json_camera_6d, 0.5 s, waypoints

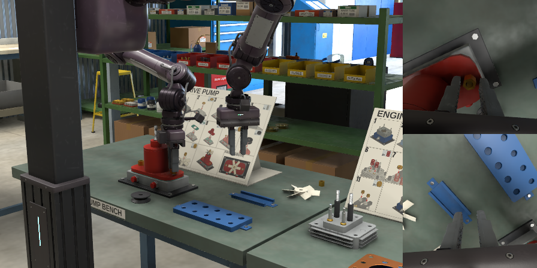R 101 46 1587, 0 97 23, -97 6 -22, 20. L -85 99 1736, 1 97 23, 30 22 -93, 26. Base. Camera 574, -1 -97 -23
{"right": {"position": [0.101, 0.046, 1.587], "rotation": [0.229, 0.223, -0.948, -0.974, 0.056, -0.222], "gripper": 0.020}, "left": {"position": [-0.085, 0.099, 1.736], "rotation": [0.954, -0.075, 0.291, 0.300, 0.219, -0.929], "gripper": 0.026}, "base": [0.000, 0.000, 0.000]}

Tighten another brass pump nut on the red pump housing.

{"right": {"position": [0.101, 0.046, 1.587], "rotation": [0.228, 0.222, -0.948, -0.974, 0.057, -0.221], "gripper": 0.020}, "left": {"position": [-0.085, 0.099, 1.736], "rotation": [0.234, -0.225, 0.946, 0.972, 0.050, -0.228], "gripper": 0.026}, "base": [0.000, 0.000, 0.000]}
